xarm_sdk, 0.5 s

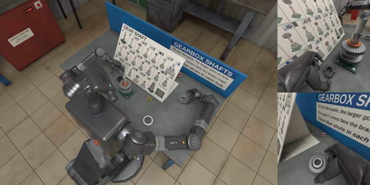R 590 -258 838, -25 44 -86, 87 49 0, 63, tips 15 -6 124, 15 100 125, 6 44 74, -10 40 66, -22 39 59. L 411 296 841, -31 -40 -86, -80 60 0, 44, tips 15 -7 120, 15 -87 121, 6 -43 74, -10 -40 66, -21 -39 59. Base. Camera -97 -366 1924, 38 33 -86, 65 -76 -1
right.set_servo_cartesian([590.3, -258.2, 838.2, 179.9, -30.2, 119.6])
right.set_gripper_position(560)
right.move_thumb(14.6, -6.1, 124.3)
right.move_index(15.0, 100.3, 125.5)
right.move_middle(6.0, 44.0, 74.0)
right.move_ring(-10.2, 40.0, 65.9)
right.move_little(-21.8, 39.4, 59.1)
left.set_servo_cartesian([411.0, 295.9, 841.4, 179.7, -30.2, -126.9])
left.set_gripper_position(386)
left.move_thumb(15.5, -6.7, 119.9)
left.move_index(15.3, -87.2, 121.1)
left.move_middle(5.7, -43.2, 74.3)
left.move_ring(-10.0, -39.9, 65.6)
left.move_little(-21.1, -38.8, 59.3)
base.move(0.0, 0.0, 0.0)

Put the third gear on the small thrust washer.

right.set_servo_cartesian([588.1, -238.1, 812.0, 180.0, -30.1, 119.6])
right.set_gripper_position(557)
right.move_thumb(14.7, -5.2, 124.3)
right.move_index(15.1, 100.4, 125.6)
right.move_middle(6.0, 44.0, 73.9)
right.move_ring(-10.2, 40.5, 65.8)
right.move_little(-21.4, 39.9, 58.8)
left.set_servo_cartesian([411.3, 295.7, 841.4, 179.7, -30.2, -126.9])
left.move_thumb(15.6, -7.1, 119.9)
left.move_index(15.3, -87.2, 121.2)
left.move_middle(5.8, -43.2, 74.2)
left.move_ring(-10.1, -39.9, 65.5)
left.move_little(-20.8, -38.7, 59.3)
base.move(-0.1, 0.0, 0.0)
